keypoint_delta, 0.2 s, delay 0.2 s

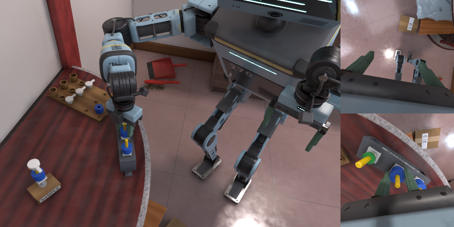R -96 713 623, -1 100 0, 86 1 -51, 34. L 349 507 465, 0 100 0, -77 0 63, 110. Base. Camera 805, 6 70 71, 100 -9 0

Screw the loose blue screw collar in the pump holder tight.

R500502500539500519464500479 L500500500 B500500500
